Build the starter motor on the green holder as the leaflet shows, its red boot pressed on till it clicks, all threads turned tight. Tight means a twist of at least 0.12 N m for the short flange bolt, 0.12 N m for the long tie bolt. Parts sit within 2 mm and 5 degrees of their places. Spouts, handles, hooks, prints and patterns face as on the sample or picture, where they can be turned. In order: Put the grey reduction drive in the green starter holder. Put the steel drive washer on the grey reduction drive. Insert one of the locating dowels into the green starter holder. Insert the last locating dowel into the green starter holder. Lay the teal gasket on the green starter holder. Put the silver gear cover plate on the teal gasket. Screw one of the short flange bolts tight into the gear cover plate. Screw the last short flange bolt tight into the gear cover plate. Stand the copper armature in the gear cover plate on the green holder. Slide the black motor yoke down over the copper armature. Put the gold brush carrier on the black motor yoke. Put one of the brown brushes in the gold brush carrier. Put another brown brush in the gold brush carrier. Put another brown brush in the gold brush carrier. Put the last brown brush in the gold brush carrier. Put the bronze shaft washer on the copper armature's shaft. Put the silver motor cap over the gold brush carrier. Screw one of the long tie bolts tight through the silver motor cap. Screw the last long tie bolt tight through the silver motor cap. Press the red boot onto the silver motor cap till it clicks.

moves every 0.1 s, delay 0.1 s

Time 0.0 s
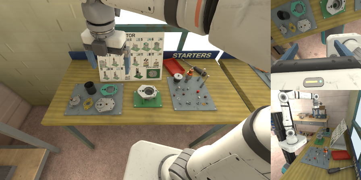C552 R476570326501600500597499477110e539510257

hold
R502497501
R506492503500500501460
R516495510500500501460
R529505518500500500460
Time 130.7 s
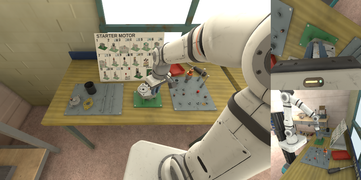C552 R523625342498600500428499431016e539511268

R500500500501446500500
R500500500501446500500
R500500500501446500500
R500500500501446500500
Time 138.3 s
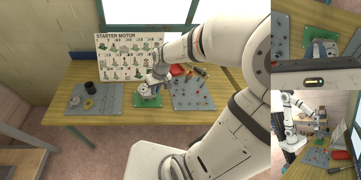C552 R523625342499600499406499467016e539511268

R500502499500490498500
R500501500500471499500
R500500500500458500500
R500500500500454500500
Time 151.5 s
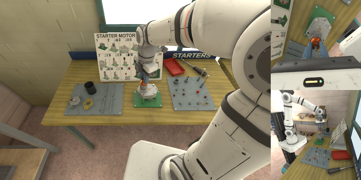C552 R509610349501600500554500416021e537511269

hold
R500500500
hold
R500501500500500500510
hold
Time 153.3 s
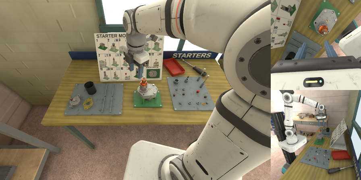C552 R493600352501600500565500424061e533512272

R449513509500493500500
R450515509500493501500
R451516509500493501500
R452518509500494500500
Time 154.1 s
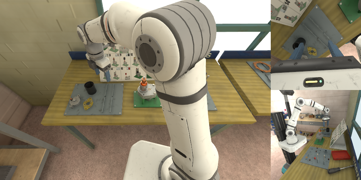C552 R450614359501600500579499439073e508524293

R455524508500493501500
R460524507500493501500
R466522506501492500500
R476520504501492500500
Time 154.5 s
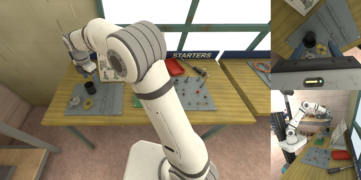C552 R433625362501600500585499448073e495535300

R486517503500493501500
R494511502
R498505501
hold
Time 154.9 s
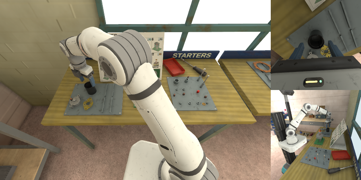C552 R429630363501600500589499453073e492538302

R501500499
hold
hold
R500504500500499500500
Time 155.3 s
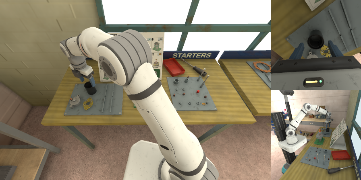C552 R429630363500600500588500453073e492538302

R501508500500498499500
R501512499
R500514499500499500500
R500512500
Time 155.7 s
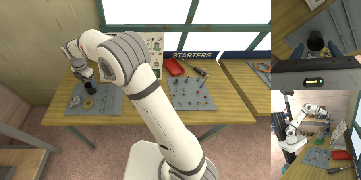C552 R429635362501600500589499455073e491539303

R500509500
hold
R500501500
R500500500500500500472
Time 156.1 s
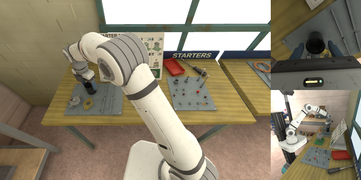C552 R429637362501600500590499456073e491540303

hold
hold
hold
hold
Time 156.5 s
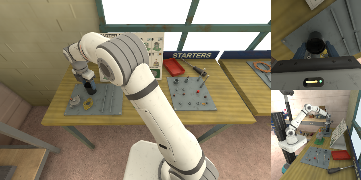C552 R429637362501600500590499455056e491540303

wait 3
R500497500
R501493500
R504484499
R509476498
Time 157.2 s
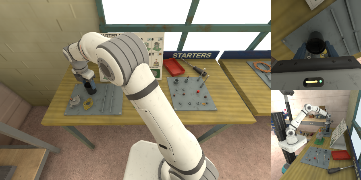C552 R430636362501600500590499455056e492539303

R519468497
R529463495500499500500
R537461494
R540463493
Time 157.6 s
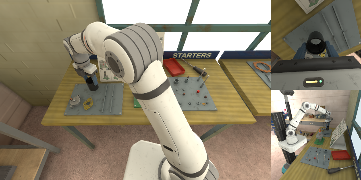C552 R439622361501600500590499456056e502529297

R542466492
R543467492
R544468492
R544469492500499500500
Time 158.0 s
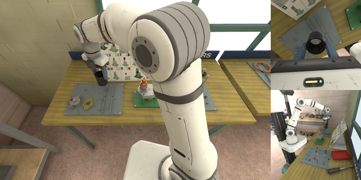C552 R457608358501600500590499456056e515520287

R545470492
R546471492
R547473493
R547474492499499499500
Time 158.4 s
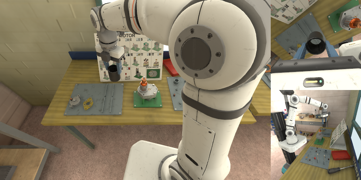C552 R477595354500600500590500457056e528514277

R548476492
R549479492
R547485492
R542492493
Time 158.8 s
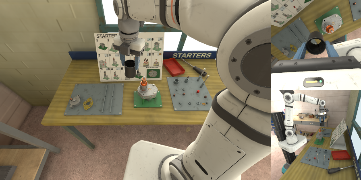C552 R497586351501600499591499458056e536511266

R530502495500499500500
R518510497
R508510499
R502506500
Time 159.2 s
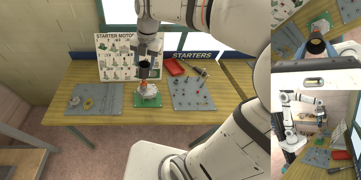C552 R508588349500600499591499459056e539510263

hold
hold
hold
R500502501
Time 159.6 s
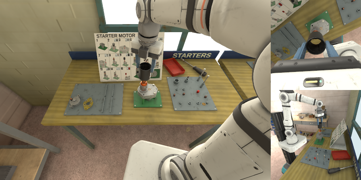C552 R509589349501600499591499459056e539510263

R500505501
R500508500
R500509499
R500513499
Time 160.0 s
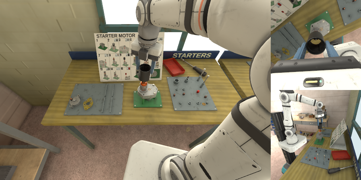C552 R509593349501600499591499459056e538510264

R500518500
R500523500
R500525500
R500525499
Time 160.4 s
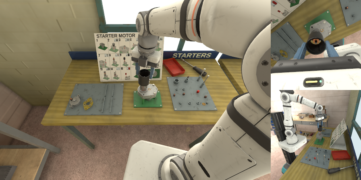C552 R509602349501600499591499459056e538511267

R500524500
R500520500
R500516500
R501512499
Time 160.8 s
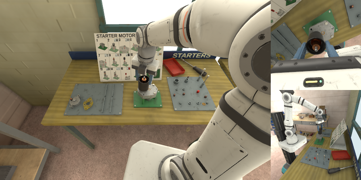C552 R509612349500600499591499459056e536511270

R500508499
R500504500
hold
hold
R500501500500500500510
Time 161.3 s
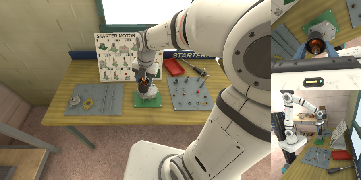C552 R509614349501600499591499459056e536512271

hold
hold
hold
hold
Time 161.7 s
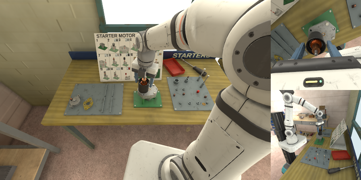C552 R509615349501600499591499459066e536512272

hold
R500496500
R500492500
R500487500
R500483499500499500500
R497477499500498500500
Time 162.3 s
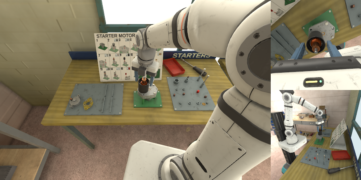C552 R509611349501600499591499459066e537511269

R492472499500497500500
R477473497500495500500
R462480495500494500500
R452494494500494500500
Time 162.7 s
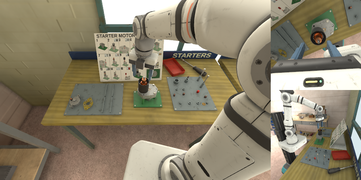C552 R502600348501600500593499464066e536511267

R449506494500495500500
R449515494500496500500
R450520494500496501500
R452523495500496501500
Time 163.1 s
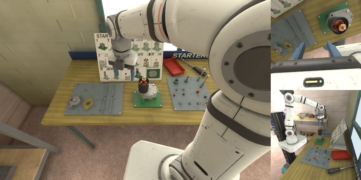C552 R480603345502600500596498471066e528513274

R454525495500496501500
R454528495500497500500
R455529495500497500500
R456530495500496501500
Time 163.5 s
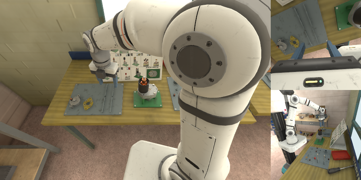C552 R460614343502600500597498476066e516517281

R457531495500496501500
R458532495500496501500
R459533495500496501500
R464532496500496500500
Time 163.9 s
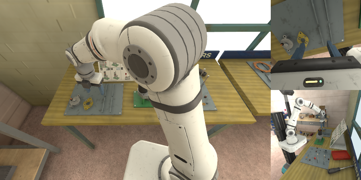C552 R442628341501600500598499482066e502525288

R469530497500496500500
R478526498500496501500
R487521498500496501500
R495513499
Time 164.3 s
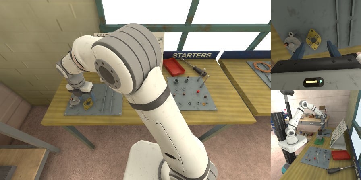C552 R430640339501600500599499488066e492532292

R498507500501499500500
R500502500
hold
R501500500
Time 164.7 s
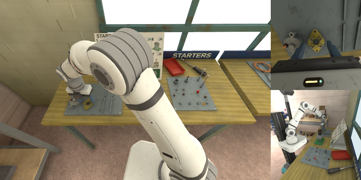C552 R429643339501600501599499490066e491533292

hold
hold
hold
R500503500
R500507500499499500500
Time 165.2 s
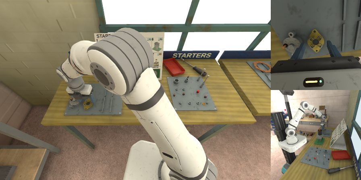C552 R429643339501600501599499490066e491533292

R500510500
R500510500
R500508499
R500506499
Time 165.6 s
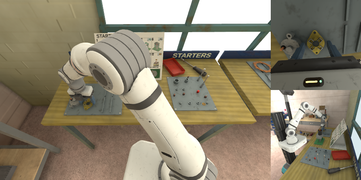C552 R429647339501600500600499491066e490534293

R500503500
hold
R500500500500500501481
hold
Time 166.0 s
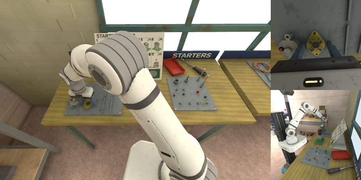C552 R429648339501600500600499491066e490535294

hold
hold
hold
hold
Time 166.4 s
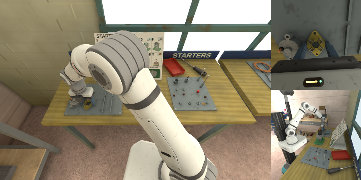C552 R429648339500600500600500491055e490535294

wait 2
R500496500
R500492500
R500486500
R502481500
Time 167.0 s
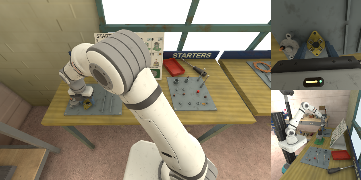C552 R429645339500600500600500491055e491533293

R509475501
R518470502500498500500
R531467504
R540465505500498499500
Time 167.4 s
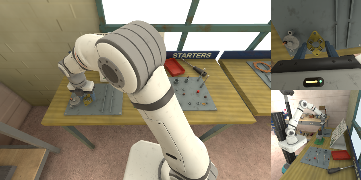C552 R437633340500600500600500493055e499527289

R544465505
R545466505500499500500
R547467505500498500500
R548468506
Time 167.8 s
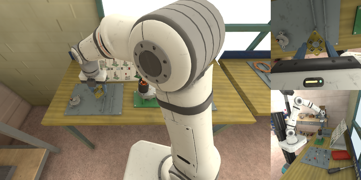C552 R456618342500600500600500495055e515518282

R548470506500499499500
R549471506500499499500
R550472506500498499500
R550474506
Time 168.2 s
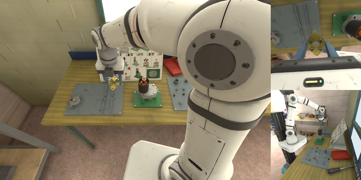C552 R477606345500600500600500497055e528513274

R551476507500499499500
R551478507500498499500
R549484506
R545492505499498500500
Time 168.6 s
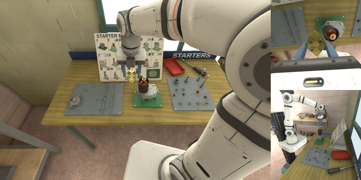C552 R499597348500600500600500499055e536511267

R533502505
R520511503500498499500
R508511502
R502506501
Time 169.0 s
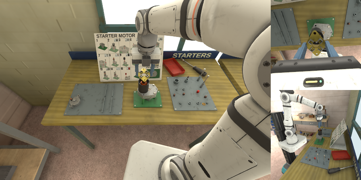C552 R509599349501600499600499502055e538511266

hold
hold
hold
R500503500
R500506500500500501500
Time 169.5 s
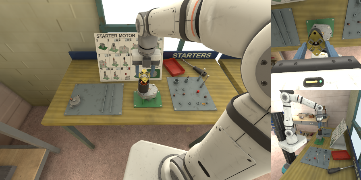C552 R509600349501600499600499502055e538511266

R500509500
R500510500
R500514500
R500517500
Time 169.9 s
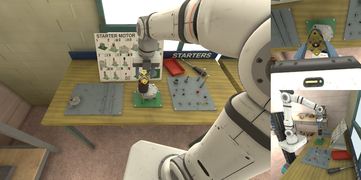C552 R509604349500600499600500502055e537511268

R500515500
R500510500501500500500
R500505500
hold
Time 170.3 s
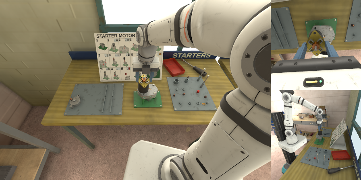C552 R509610349500600500600500502055e537511269

hold
R500501500500500500510
R500501500500500500509
hold
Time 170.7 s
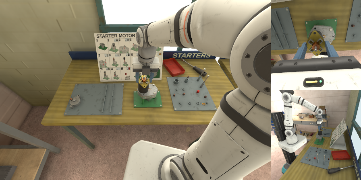C552 R509610349500600500600500502064e537511269

hold
hold
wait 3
R500494500
R500488500
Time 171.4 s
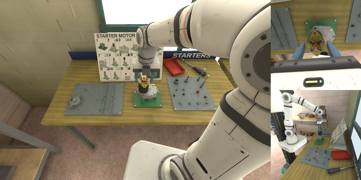C552 R509610349500600500600500502064e537511269

R500481499
R501476499500501500460
R507472500500502500460
R516474501500503500460
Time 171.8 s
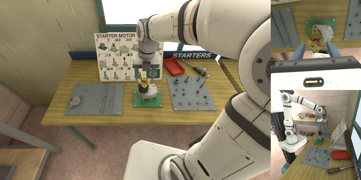C552 R509601349500600500600500501064e538510265

R530489502500503500460
R541506503499503500467
R545519504499503500500
R543526504500503499500
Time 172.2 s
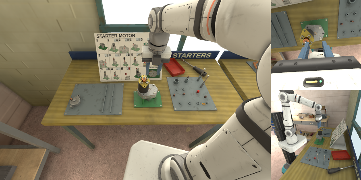C552 R523599350499600499600501496030e540510264

R540531502500503499500
R538534502500503499500
R537536503
R535537503501502499500
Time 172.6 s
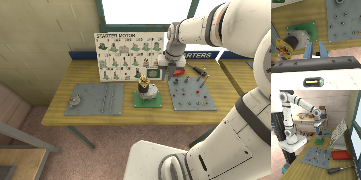C552 R540612351500600499600500492019e542511270

R531539503501503500500
R528540502500503500500
R523539502500502499500
R517535501500502499500
